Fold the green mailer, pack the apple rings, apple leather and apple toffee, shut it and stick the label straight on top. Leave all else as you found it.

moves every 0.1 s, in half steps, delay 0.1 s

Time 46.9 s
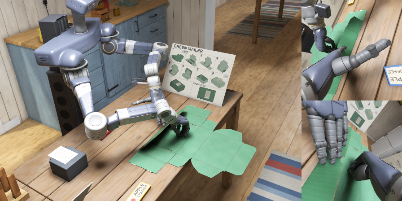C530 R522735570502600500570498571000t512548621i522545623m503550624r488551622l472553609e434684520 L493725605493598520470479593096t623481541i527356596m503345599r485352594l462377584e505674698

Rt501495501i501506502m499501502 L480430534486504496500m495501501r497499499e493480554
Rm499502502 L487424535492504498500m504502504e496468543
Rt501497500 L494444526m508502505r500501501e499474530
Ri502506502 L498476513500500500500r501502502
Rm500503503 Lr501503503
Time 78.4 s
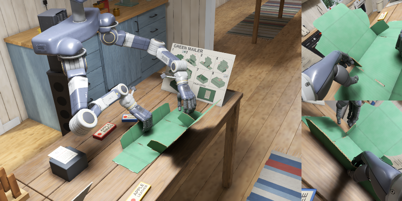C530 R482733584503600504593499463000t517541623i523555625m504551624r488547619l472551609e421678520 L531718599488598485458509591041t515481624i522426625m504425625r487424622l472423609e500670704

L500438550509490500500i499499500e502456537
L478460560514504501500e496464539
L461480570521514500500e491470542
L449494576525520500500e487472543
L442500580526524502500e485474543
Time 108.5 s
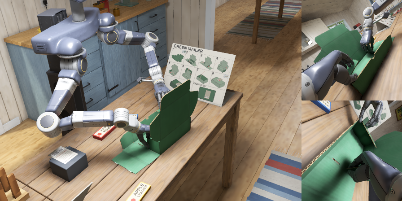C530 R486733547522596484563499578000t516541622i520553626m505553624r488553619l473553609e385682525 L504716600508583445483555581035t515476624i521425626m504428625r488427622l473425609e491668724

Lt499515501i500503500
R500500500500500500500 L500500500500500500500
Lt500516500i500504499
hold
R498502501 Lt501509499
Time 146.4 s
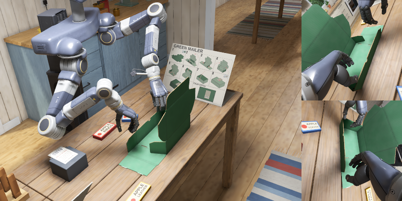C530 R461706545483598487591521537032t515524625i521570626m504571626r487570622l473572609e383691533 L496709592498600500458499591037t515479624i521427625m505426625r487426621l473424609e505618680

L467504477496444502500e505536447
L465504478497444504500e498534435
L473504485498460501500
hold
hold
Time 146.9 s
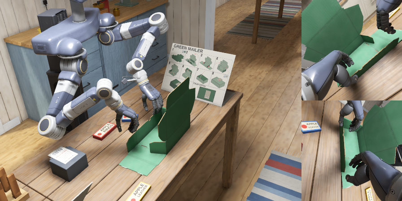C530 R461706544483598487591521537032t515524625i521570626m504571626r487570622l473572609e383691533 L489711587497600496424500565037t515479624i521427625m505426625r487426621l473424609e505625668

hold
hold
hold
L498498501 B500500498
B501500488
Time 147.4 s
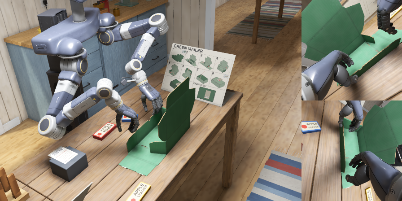C530 R461706544483598487591521537032t515524625i521570626m504571626r487570622l473572609e382691533 L489711587497600497424500565037t515479624i521427625m505426625r487426621l473424609e505625668

B503500471
B506500455
B507500443
B507499437
B507499436
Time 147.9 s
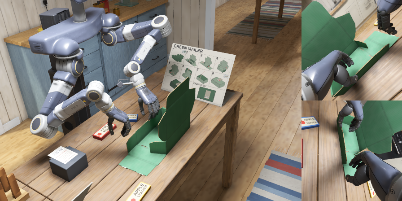C530 R448706536481598490595521523032t515524625i521570626m504571626r487570622l473572609e367691537 L483711573497600497435500576037t515479624i521427625m505426625r487426621l473424609e511625648

B507500441
B506500451
B504500466
B502500483
hold
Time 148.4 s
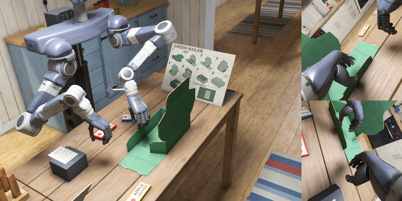C530 R432706527480598494598521505032t515524625i521570626m504571626r487570622l473572609e354691542 L472711558496600498450500586037t515479624i521427625m505426625r487426621l473424609e514625629

hold
hold
hold
hold
Le507522505
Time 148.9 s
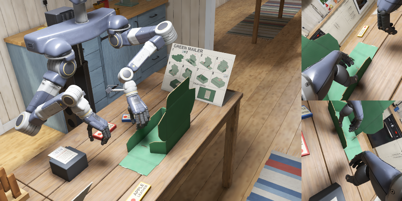C530 R431706528480598494598521505032t515524625i521570626m504571626r487570622l473572609e354691542 L472711558496600498450500587037t515479624i521427625m505426625r487426621l473424609e514625630

Le520556516
Le523578521
Le518582520
Le512584521
Le503586519
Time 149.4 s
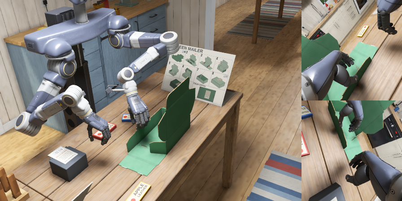C530 R432706528480598494598521505032t515524625i521570626m504571626r487570622l473572609e354691542 L472711558496600498450500587037t515479624i521427625m505426625r487426621l473424609e518644635

Le500582521
Le492584518
Le485586518
Le479582516
Le477568513
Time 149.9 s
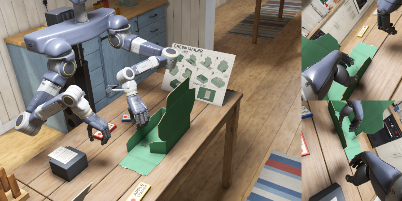C530 R431706528480598494598521505032t515524625i521570626m504571626r487570622l473572609e354691542 L472711558496600498450500586037t515479624i521427625m505426625r487426621l473424609e516666639

hold
hold
hold
hold
Re486480487
Re466452475
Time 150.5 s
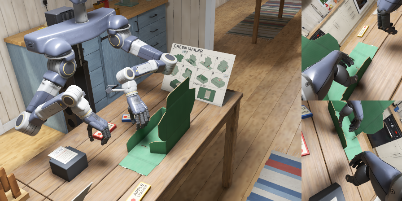C530 R432706528480598494598520505032t515524625i521570626m504571626r487570622l473572609e353689541 L472711558496600498450500586037t515479624i521427625m505426625r487426621l473424609e514671640

Re459436472
Re462430473
Re465426474
Re470424475
Re476420477
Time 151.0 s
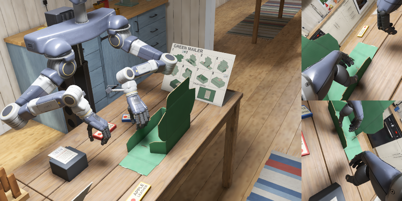C530 R431706528479598493598521505032t515524625i521570626m504571626r487570622l473572609e343670534 L472711558496600498450500586037t515479624i521427625m505426625r487426621l473424609e514671640

Re479416479
Re486418483
Re493416483
Re498418485
Re502416487
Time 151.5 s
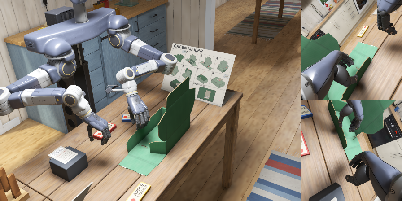C530 R431706528479598494598521505032t515524625i521570626m504571626r487570622l473572609e339647529 L472711558496600498450500586037t515479624i521427625m505426625r487426621l473424609e514671640

Re510420490
Re506448494
hold
hold
R536498524500488500500 L520498537500488500500
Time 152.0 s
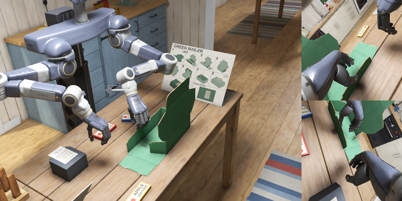C530 R432706528480598494598521505032t515524625i521570626m504571626r487570622l473572609e340635528 L472711558496600498450500586037t515479624i521427625m505426625r487426621l473424609e514671640

R575498545500474500500 L541496574500474500500
R592500554500470500500e604506429 L553496587498470501500
R589500554500470500500e611506441 L553498587498470501500
R586498553498470501500e612508450 L550496587500470500500
R580498549499472498500e610510464 L542496580503472501500e505506571
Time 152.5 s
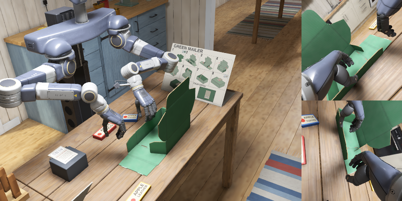C530 R452706539481598489594521528032t515524625i521570626m504571626r487570622l473572609e368637511 L484710577496600496431501572037t515479624i521427625m505426625r487426621l473424609e518676659

R550498532499484498500 L525496550502482499500e502500545
L508500518e502498515
hold
hold
hold
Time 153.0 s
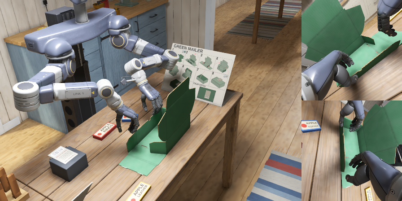C530 R461706544483598487590521537032t515524625i521570626m504571626r487570622l473572609e376638509 L489710586497600496424500565037t515479624i521427625m505426625r487426621l473424609e518676665

hold
hold
L501498502
hold
hold
L499500503
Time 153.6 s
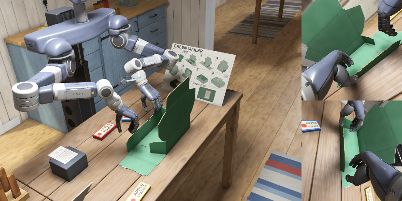C530 R461706544483598487590521537032t515524625i521570626m504571626r487570622l473572609e376638509 L489710586497600496424500565037t515479624i521427625m505426625r487426621l473424609e518675665

hold
L499518503t500497500i500504500m499504500r500504501l500505500
L498550501
L500566500i500504500m500504500r500505500l500505500
L500558500t500497500i500504500m500504500r500506500l500505500e491516516
L500548500i500504500m500504500r500506500l500505500e495508512
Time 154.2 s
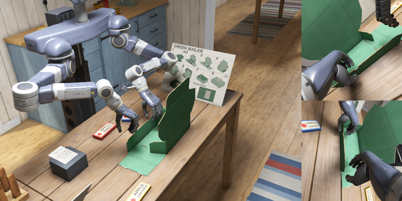C530 R461706544483598487590521537032t515524625i521570626m504571626r487570622l473572609e376638509 L489722585497600496424500565029t515476624i521432625m504432625r487432622l473431609e516680669

L501544502t500497500i500504500m500504500r500505500l500505500
L501542502t500497500i500504500m500504500r500506500l500505500
L500540500t500497500i500504500m500504500r500506500l500505500
L501532502t500497500i500504500m500504500r500506500l500505500
L501514502t500497500i500504500m500504500r501506500l500505500
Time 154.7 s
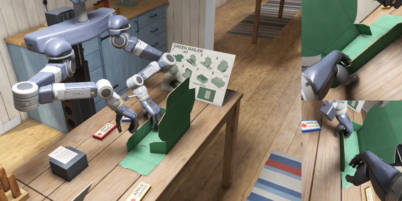C530 R461706544483598487590521537032t515524625i521570626m504571626r487570622l473572609e376638509 L489733585497600496424500565019t515472624i521439625m504438625r487442622l473439609e513683671

Lt500496500i500504500m500504500r501506500l500505500
L498498501t500496500i500504500m500504500r500506500l500505500
Lt500496500i500504500m500504500l500505500
Lt500496500i500505500m500504500
Lt500496500i500505500m500505500
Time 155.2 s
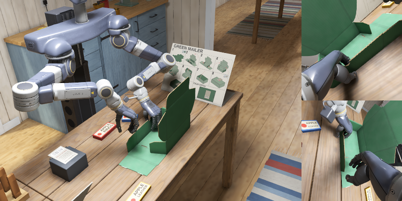C530 R461706544483598487590521537032t515524625i521570626m504571626r487570622l473572609e376638509 L489733585497600496424500565008t515467624i521444625m504444625r487449622l472446609e513683671

Lt500496500i500505500m500505500
Lt500496500i500499500
R511498503500498500500 L506500503t500499500i500502499m501500500r500501500l500502500
R545498503 L529500502t501484494i500511496m500503498r500504500l500504500
R576498501500498500500 L550500504t503471486i499518492m501507496e514480525
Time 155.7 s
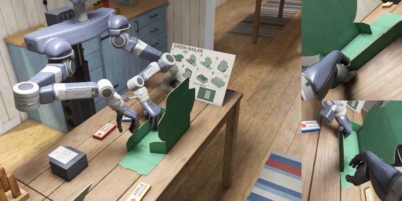C530 R465706544483598487590521538032t515524625i521570626m504571626r487570622l473572609e381639508 L492733585497600496424500565000t516463624i521448625m504449625r487451622l472449609e514682673

R591500502500496500500 L559500504498498501500t504464481i498521490m501509495r501506497e513476527
R578498505 L557498505t504466481r502508496
R541498505 L556498506500498500500t504466481i499521489m500509495
L546498504500496500500i498522489r502506497
R497498499 L526498502
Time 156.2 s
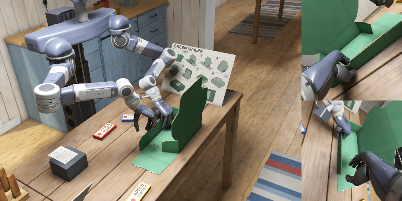C530 R481706544483598487589521540032t515524625i521570626m504571626r487570622l473572609e396640507 L507733586497600496423500563000t516461623i521449625m505450624r487452622l472451609e516677679

hold
hold
hold
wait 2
L496498502
L495500503
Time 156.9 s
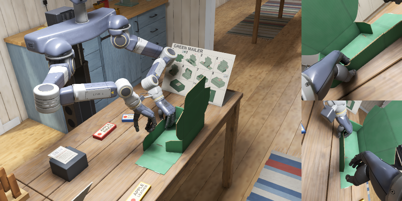C530 R480706543483598487589521540032t515524625i521570626m504571626r487570622l473572609e396640507 L508733586497600496422500563000t516461623i522448626m505450624r488452622l472451609e516677679

L496500502
hold
hold
Rt511510500i500511500m500490499r500491500l499491501
Rt516525495i499516501m500485494r500485495l500486498
Rt514535485i500516501m500485494r500485495l501486498
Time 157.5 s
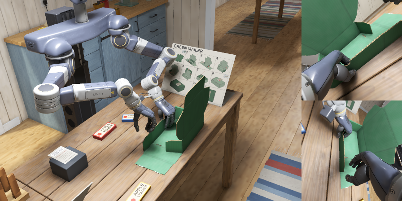C530 R480706543483598487589521540027t522529625i521576626m504565625r487565622l472567609e396640507 L508733586497600496422500563000t516461623i522448626m505450624r488452622l472451609e516677679

Rt510534480i501516499m501486492r501486493l504487496
Rt505531475i502516497m501487491r502487492l504488495
Rt502524476i502516497m501487491r502487492l504489495
Rt500515483i502516496m500488490r502488491l504489494
Rt500507491i502516494m500489489r501489490l504490493
